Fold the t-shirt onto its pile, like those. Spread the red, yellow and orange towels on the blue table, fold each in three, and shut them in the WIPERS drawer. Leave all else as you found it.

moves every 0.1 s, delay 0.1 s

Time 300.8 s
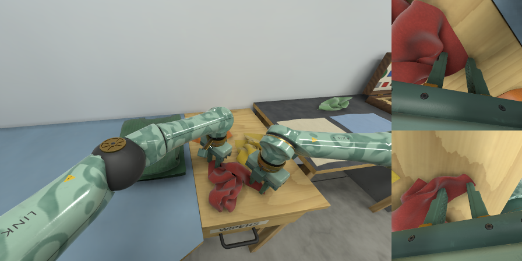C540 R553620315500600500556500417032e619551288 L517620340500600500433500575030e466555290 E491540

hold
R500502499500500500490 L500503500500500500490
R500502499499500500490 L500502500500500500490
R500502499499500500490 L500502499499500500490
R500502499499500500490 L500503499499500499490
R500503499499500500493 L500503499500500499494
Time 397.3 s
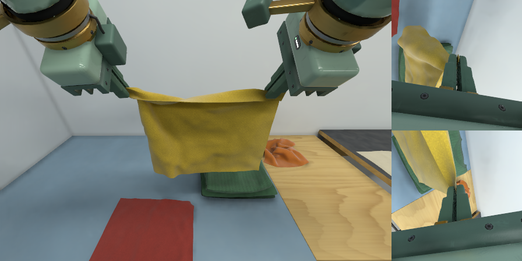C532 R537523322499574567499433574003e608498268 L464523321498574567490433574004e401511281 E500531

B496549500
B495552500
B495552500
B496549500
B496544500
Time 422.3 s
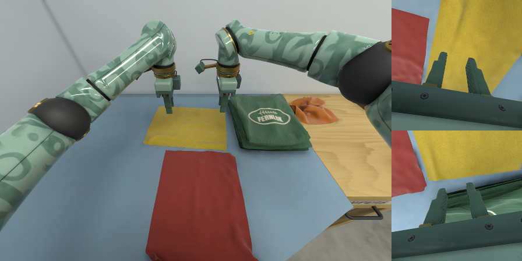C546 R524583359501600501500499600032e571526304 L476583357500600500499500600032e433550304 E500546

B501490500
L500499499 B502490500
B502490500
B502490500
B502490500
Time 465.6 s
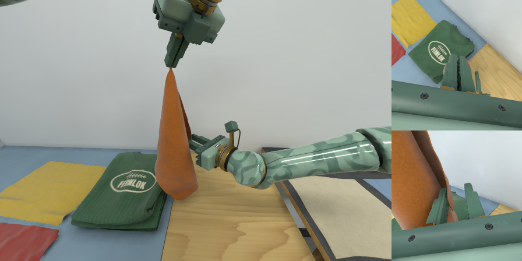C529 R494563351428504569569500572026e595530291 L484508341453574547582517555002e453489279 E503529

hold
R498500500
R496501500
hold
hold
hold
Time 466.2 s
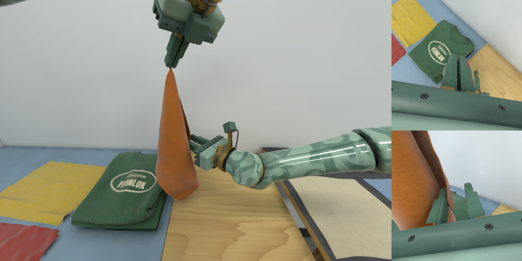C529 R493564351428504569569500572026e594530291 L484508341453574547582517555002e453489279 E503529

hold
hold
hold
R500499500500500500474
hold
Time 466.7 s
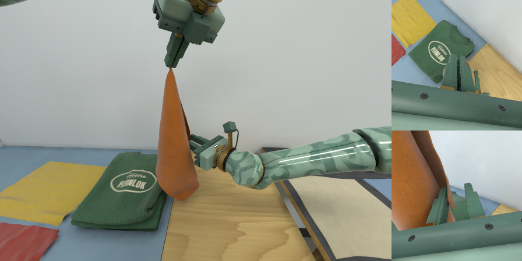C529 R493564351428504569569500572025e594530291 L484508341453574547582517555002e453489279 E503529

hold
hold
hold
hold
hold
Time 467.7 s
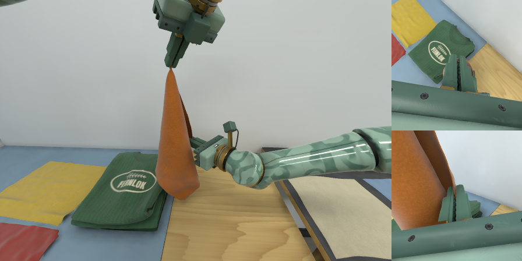C529 R493564352428504569569500572002e594530291 L484508341453574547582517555002e453489279 E503529

hold
hold
hold
hold
hold
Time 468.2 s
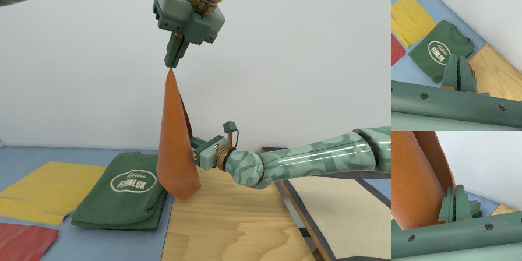C529 R493564352428504569569500572002e594530291 L484508341453574547582517555002e453489279 E503529

hold
hold
hold
hold
hold
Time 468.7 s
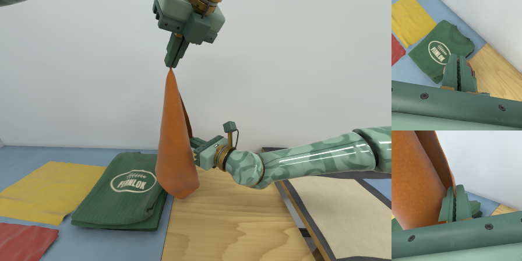C529 R493564352428504569569500572002e594530291 L484508341453574547582517555002e453489279 E503529

hold
hold
hold
hold
hold
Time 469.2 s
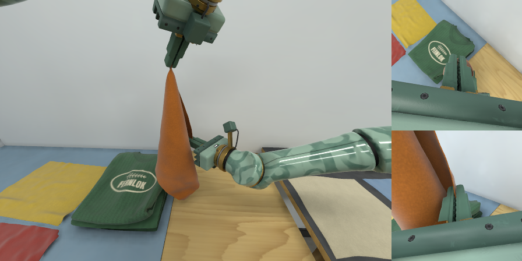C529 R493564352428504569569500572002e594530291 L484508341453574547582517555002e453489279 E503529

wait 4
R503498498498499500500
R506497496495498500500 L500500499501499499500
R509495494491497501500 L500500498502499499500
R512493493488495501500 L499500498502499498500
R514490493486494501500 L499500498502498497500
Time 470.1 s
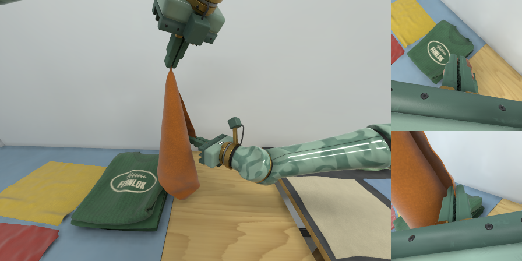C529 R496562350426510566567508574002e597528289 L484508341453574548581515556002e452489279 E503529

R515489492484494501500 L499500498503498496500
R516489491484493502500 L498500497504498495500
R516488490484493502500 L498501495505497494500
R516486489485493502500 L498502495506496493500
R517484488486492501500 L497502494507496491500
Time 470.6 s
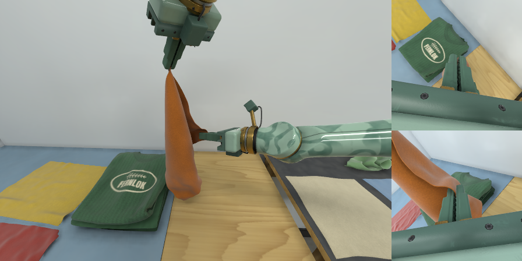C529 R504556345418524552557531576002e607523280 L484509339458574552579503561002e447488278 E503529

R518483487487491501500 L496503491507495489500
R518482486488490500500 L495503489508494487500
R517482486493490496500 L495504489507494487500
R515483487498489491500 L495504490506494488500
R513485489502489489500 L495504490505494488500
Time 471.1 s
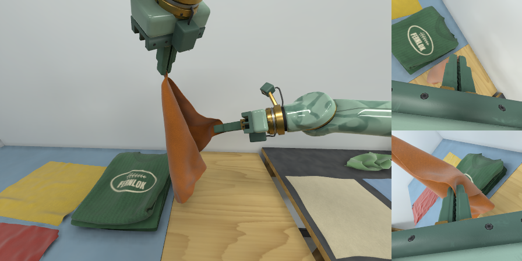C529 R514547338412535532545544578002e615520272 L481511335468574559571478567002e435486276 E503529

R512485490504489488500 L496504490505494488500
R511486490505490487500 L497503491505495488500
R510487490506491486500 L497503491504495489500
R509487490507492485500 L497503492503495490500
R508487491507493485500 L497503492502495490500e486504502
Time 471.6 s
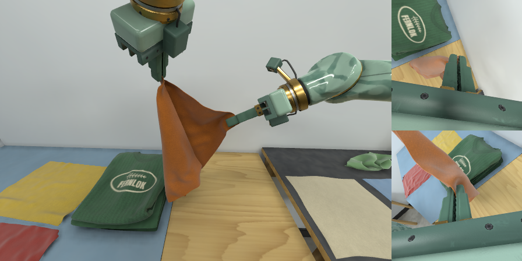C529 R521540333418553520538527588002e614512268 L480513330478574563557457570002e426485272 E503529

R507488492507494485500 L497503492502495490500e485507505
R507488492508494485500e493484493 L497503493502495491500e487506503
R507488492508494485500e494488494 L497503494502495491500e488503498
R507488492507495486500e493488495 L498502494502496491500
R506489492507495486500e492486494 L498502494502496491500
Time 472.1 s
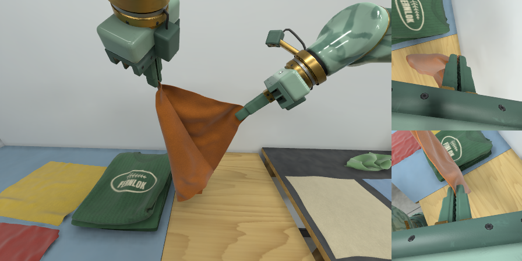C529 R525534329432571520532504595002e610503264 L478516326485575565542445573002e419487273 E503529

R505489492508495485500e492487494 L498502493502496491500
R505490492508497485500e492488494 L498502494501496492500
R505490491508499485500e493488494 L498502494501496493500e492505501
R505490491508500485500e493488493 L498502494500497493500e492506503
R504490492509501485500e492488494 L499502494500497494500e492505503
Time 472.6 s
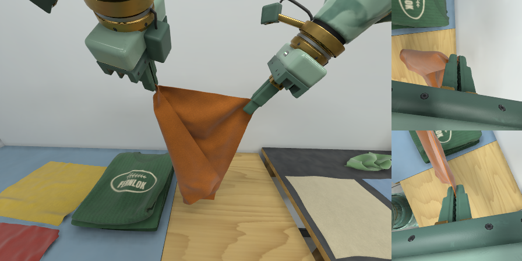C529 R528529324452583529525482595002e606496260 L477517323492575566527438573002e413488272 E503529

R504490492509501485500e491489494 L498502495500497494500
R504490492508500485500e491490495 L499502495500497494500
R504491492508500484500e490490495 L499502495500497493500
R504490492509500484500e490489495 L499501495501497493500
R504491491508500485500e490490495 L498501495501497494500
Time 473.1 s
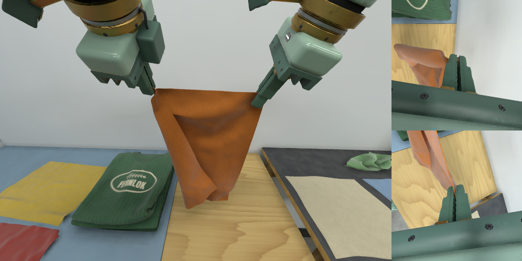C529 R530524320477587543517460590002e602490257 L477518321497575566516435574002e409490272 E503529

R503492492508500485500e490491496 L499501495500497494500
R503492493508501486500e490492497 L499501496500497494500
R502493494507501488500e491494498 L499501497500497495500
R501495495505500490500e493495499 L499501497500498496500
R501497496504500493500e495497500 L500500498500499497500
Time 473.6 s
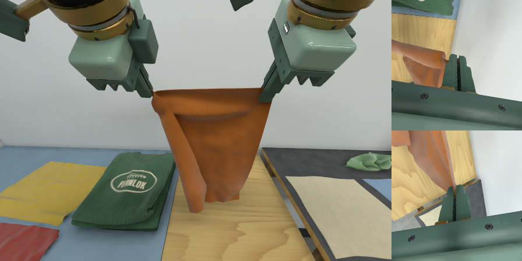C529 R532520317499583556506445583002e597486255 L476519319502575567505433574002e406491270 E503529

R501498498 L500500499500499498500
hold
hold
hold
hold
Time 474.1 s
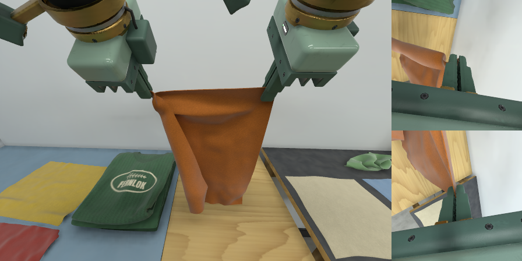C529 R532519316502582558504442582002e596485255 L476520319503575567503433574002e405492270 E503529

hold
hold
hold
R500499499500500499500
hold
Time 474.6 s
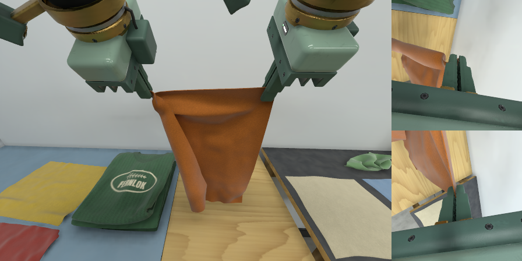C529 R532519316502582557504442582002e596485255 L476520319503575567503433574002e405492270 E503529

hold
hold
hold
hold
hold
hold
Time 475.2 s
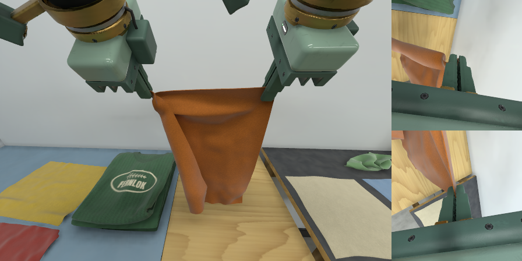C529 R532519316503582557503443582002e596485255 L476520319503575567503433574002e405492270 E503529

hold
hold
hold
hold
hold
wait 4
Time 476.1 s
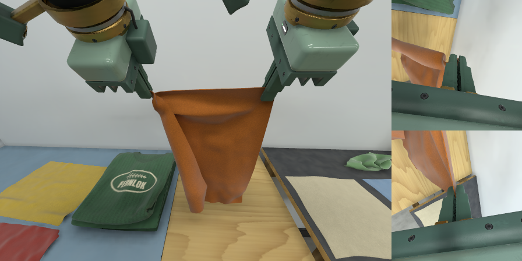C529 R532519316503582557503443582002e596485255 L476520319503575567503433574002e405492270 E503529

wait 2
L500499499500497499500
Re502503505 L499499499499494498500e503499502
R500500500499500500500 L499499499498491496500
Re501505506 L499499500497489495500e506497501
R500500500499500500500 L499499500496487494500
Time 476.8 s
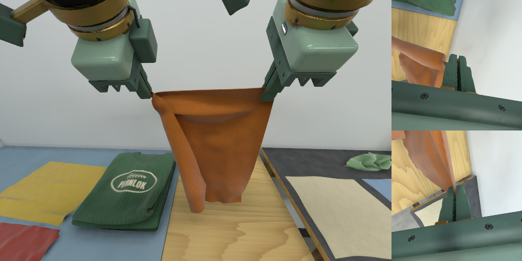C529 R532520316503582557504443582002e596486257 L476520319500575566495435575002e407491270 E503529

R500499499499500500500e501504506 L499499500496486493500e508496500
R500499499499500500500e501504506 L500498499496485493500e508497502
R500500500499500500500e501504506 L499499499496485493500
R500500500498500500500e500504505 L499499500496485494500e508496500
Re500504505 L499498500496485494500e508498502
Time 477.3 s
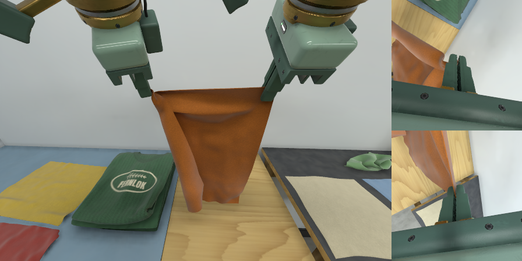C529 R532519316503583555504445583002e596488260 L475519319493581559467443575002e411489270 E503529

R500499500499500500500 L499499500496485493500
R500499500499499500500e500503505 L499499500496485493500
R500500499499499500500e500503505 L499499499496485493500e506497500
R501500499498500500500 L499499499496485493500e505500503
L498499500496485493500
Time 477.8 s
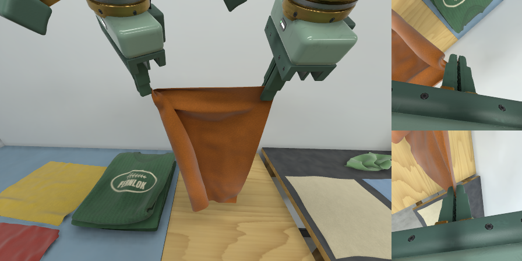C529 R532519317502585553503447585002e597490262 L475518319488586550440454565002e415487270 E503529

R500499500499500500500 L498499500496485493500e505499501
R500499499499500500500 L499499499496486494500e504501504
L499499499497488495500
R500500500499500500500 L499499500498491496500
L499499499498493497500
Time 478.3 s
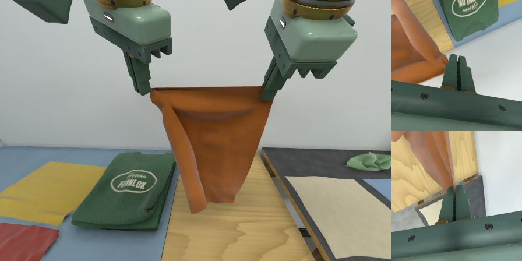C529 R532519317502586551503449586002e596490262 L474518319487591540420466550002e417487271 E503529

hold
hold
hold
hold
hold
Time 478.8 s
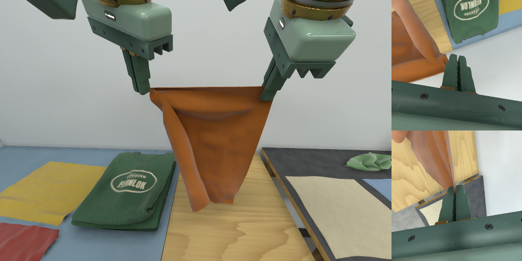C529 R532519317502587550503450586002e596490263 L474518319487592538416470545002e418486271 E503529

hold
hold
hold
hold
hold
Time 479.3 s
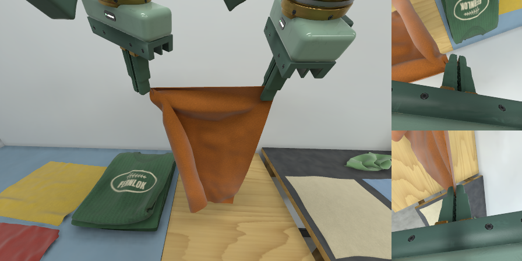C529 R532519317502587550503450586002e596490263 L474518319487592538416469546002e418486271 E503529

hold
hold
hold
hold
hold
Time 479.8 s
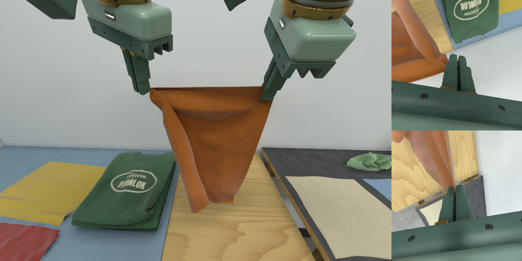C529 R532519317502587550503450586002e596490263 L474518319487592538416469546002e418486271 E503529

hold
hold
hold
hold
hold
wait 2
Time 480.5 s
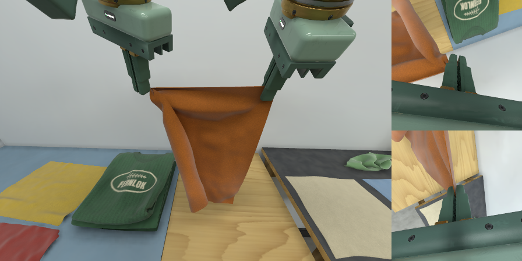C529 R532519317502587550503450586002e596490263 L474518319487592538416469546002e418486271 E503529

hold
R500497499500501498500 L501502500500501498500
R499494499500501497500 L501504500500504497500
R498492500500502496500 L501507500500506496500
R497490500500503495500e486493501 L502510500500508494500
R497488500500503494500e484493501 L504511500500510493500
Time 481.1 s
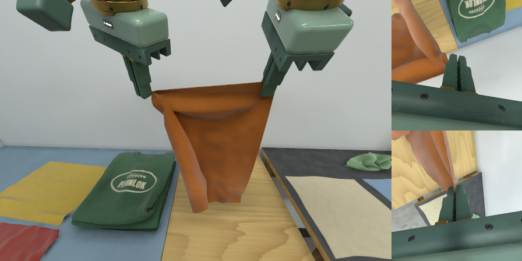C529 R532517317507587550503450587002e593488262 L475520319494592539418473551002e415488272 E503529

R496487500500503494500e481491500 L504512500500511492500
R497486500500504494500e480490498 L504513499500512492500
R497486500500504494500e480491498 L504513499500512492500
R497487500500503494500e481492498 L504512500500511492500
R497488500500503494500e483493498 L503511500500509493500
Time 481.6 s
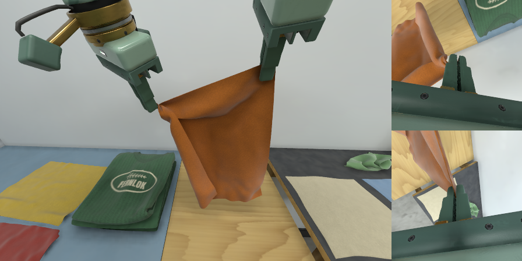C529 R530510317520585548504450587002e584483262 L477528319515591538428484567002e405499278 E503529

R498491499500502495500e486495497 L502508500500507495500
R499494499500502497500 L502505499500505496500
R500496500 L502503499500503498500
hold
hold
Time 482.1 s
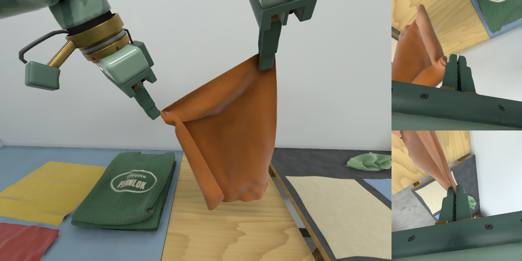C529 R529506317526584547504450587002e577481260 L478531319526590536434489574002e400506280 E503529

hold
hold
hold
hold
hold
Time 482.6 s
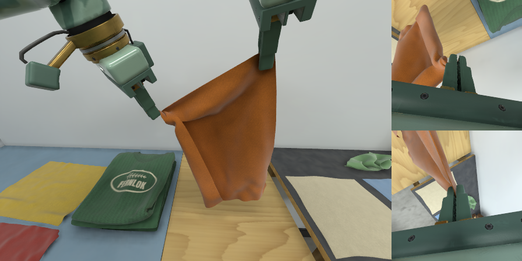C529 R529507317526584547504450587002e577481260 L478531319526590536434489574002e400506280 E503529

hold
hold
hold
hold
hold
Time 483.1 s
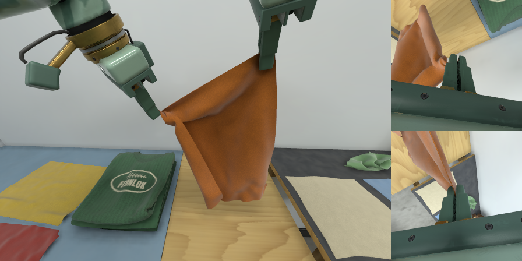C529 R529507317526584547504450587002e577481260 L478531319526590536434489574002e400506280 E503529

hold
hold
hold
hold
hold
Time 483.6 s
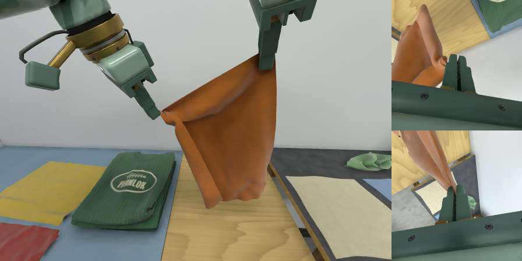C529 R529507317526584547504450587002e577481260 L478531319526590536434489574002e400506280 E503529

R504505498500498502500 L501492498500500503500
R508511497501496505500 L502485497501499507500
R510513497501496507500 L504482496502498509500
R510513496500496508500 L503482496503498508500
R508512497500496507500 L501482496503499508500
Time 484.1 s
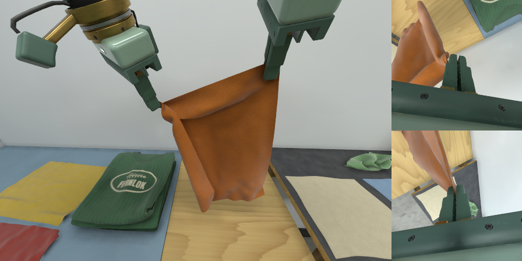C529 R532511316517585549504450586002e585484262 L479525318516591538434481573002e404500279 E503529

R508513497500495507500 L501483496502499508500
R509513497500495507500 L503483496502498508500
R509512497500496507500 L503484497502498508500
R505507498 L502489498
hold
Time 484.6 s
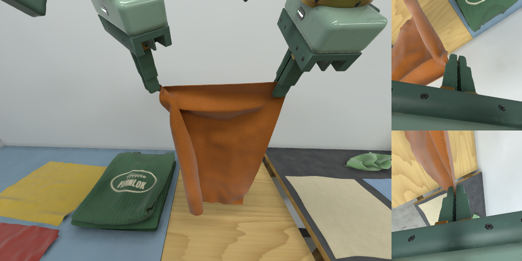C529 R537518315502586550503450586002e599493264 L480516317502591542436470570002e413491275 E503529

hold
hold
hold
hold
hold
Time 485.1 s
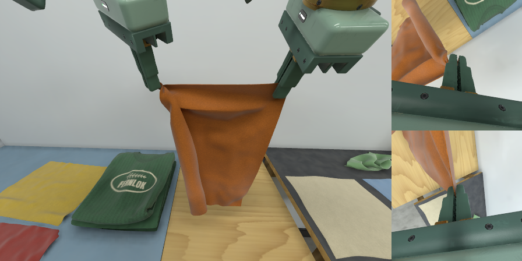C529 R537518315503586550503450586002e600493264 L480516317502591542436469570002e414490274 E503529

hold
hold
hold
hold
R502490535 L501490534
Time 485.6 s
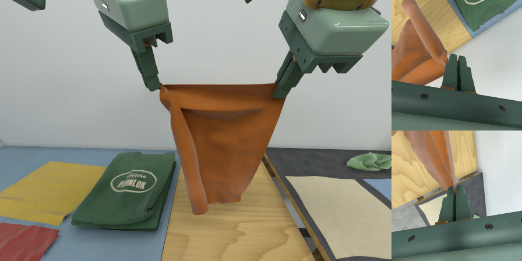C529 R537518315503586550503450586002e600493264 L480516317502591542436469570002e414490274 E503529

R504481570 L503481570
R504484571 L504485572
R503492538 L502493538502500501500
R500498489 L499498489
R496506442 L497505442
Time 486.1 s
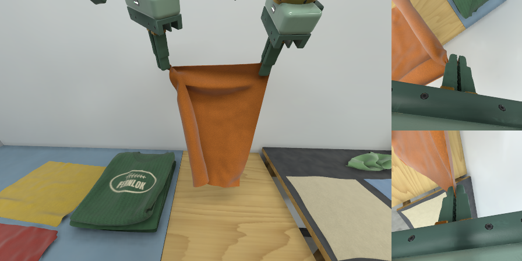C529 R538512338502587549504451587002e589493270 L481510340502591541436470570002e427493282 E503529

R494514416 L496513416
R496515420 L495516419e468488471
R499510454 L497510453
R501502497 L500502497
R502493545 L503492546
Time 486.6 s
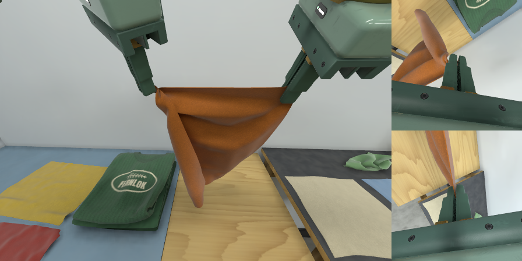C529 R537518308503586551503449586002e602492262 L480516310502590543436468570002e412489272 E503529

R503485578 L504485578
R505484585 L503485584
R504489553 L502491553
R501496511 L500497511
R497506462 L499505462
